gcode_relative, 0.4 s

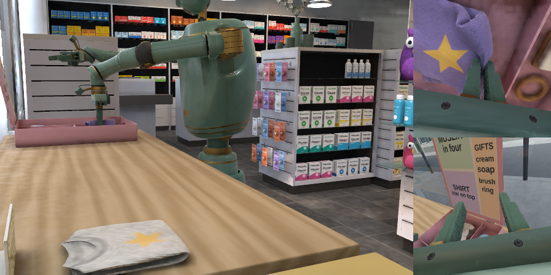R 644 -379 337, 81 58 -12, 58 -81 1, 50. L 498 -129 63, 0 2 -100, -1 -100 -2, 7. Base. Camera 797 1653 267, -40 -90 -15, -91 41 1

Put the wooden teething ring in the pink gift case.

T2 G91 G1 X0.2 Y-9.9 Z-11.0 A-1.6 B-0.1 C0.0 S6.7
